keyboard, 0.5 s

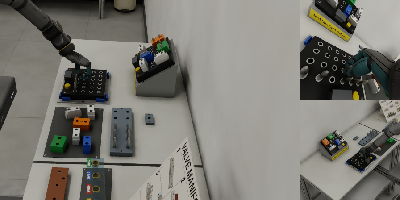R -189 827 1387, 10 99 0, 92 -9 -38, 6, tips 12 28 105, 18 47 107, 4 46 104. Base. Camera 880, 4 55 84, 100 -8 0

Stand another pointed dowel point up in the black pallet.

> d10 r52 s9 z11 thumb 1 -3 0 index 0 7 0 middle 0 6 1
